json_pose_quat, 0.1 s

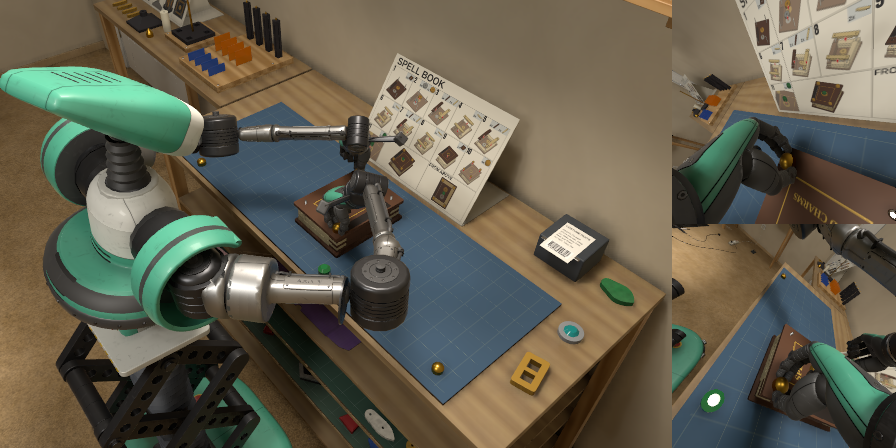R 454 -75 88, 2 -2 -100, 11 99 -2, 19, tips 15 30 123, 23 63 124, 7 65 124, -10 41 62, -21 40 56. L 632 49 89, -2 2 -100, -65 -76 0, 21, tips 16 -30 124, 23 -65 124, 6 -66 125, -10 -41 65, -21 -39 59. Base. Camera -193 -859 1081, 46 56 -70, 77 -63 0
{"right": {"position": [0.454, -0.075, 0.088], "rotation": [0.010, 0.057, 0.998, -0.009], "gripper": 0.019, "thumb": [0.015, 0.030, 0.123], "index": [0.023, 0.063, 0.124], "middle": [0.007, 0.065, 0.124], "ring": [-0.010, 0.041, 0.062], "little": [-0.021, 0.040, 0.056]}, "left": {"position": [0.632, 0.049, 0.089], "rotation": [0.008, -0.937, 0.349, 0.014], "gripper": 0.021, "thumb": [0.016, -0.030, 0.124], "index": [0.023, -0.065, 0.124], "middle": [0.006, -0.066, 0.125], "ring": [-0.010, -0.041, 0.065], "little": [-0.021, -0.039, 0.059]}, "base": [0.000, 0.000, 0.000]}

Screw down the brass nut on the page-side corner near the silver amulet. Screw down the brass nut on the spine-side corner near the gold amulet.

{"right": {"position": [0.454, -0.074, 0.089], "rotation": [0.012, 0.217, 0.976, -0.013], "gripper": 0.004, "thumb": [0.016, 0.035, 0.122], "index": [0.023, 0.061, 0.124], "middle": [0.007, 0.063, 0.123], "ring": [-0.010, 0.041, 0.059], "little": [-0.020, 0.040, 0.055]}, "left": {"position": [0.632, 0.051, 0.089], "rotation": [0.010, -0.869, 0.495, 0.012], "gripper": 0.004, "thumb": [0.016, -0.040, 0.121], "index": [0.023, -0.061, 0.124], "middle": [0.006, -0.062, 0.123], "ring": [-0.010, -0.041, 0.062], "little": [-0.020, -0.039, 0.056]}}
